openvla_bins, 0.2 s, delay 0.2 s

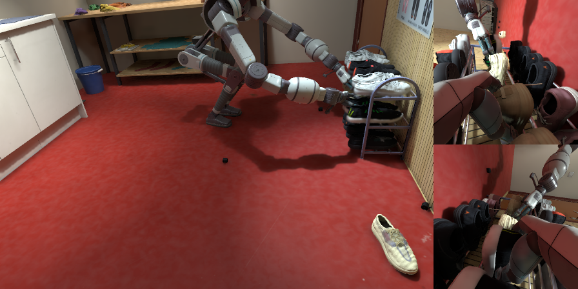R 869 -243 1840, 93 37 5, 18 -56 81, 68, tips 21 14 153, 31 103 155, 6 100 154. L 961 -395 2081, 84 51 18, 14 -53 84, 86, tips 21 -4 154, 30 -111 155, 6 -110 155. Base. Camera 1109, -11 -85 -51

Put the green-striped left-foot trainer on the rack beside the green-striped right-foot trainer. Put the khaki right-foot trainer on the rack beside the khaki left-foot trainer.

128 129 128 128 128 128 176 128 121 128 127 135 128 128 135 128 128 128 128 128 128 128 189 128 127 128 128 128 128 128 128 128 128 128 128
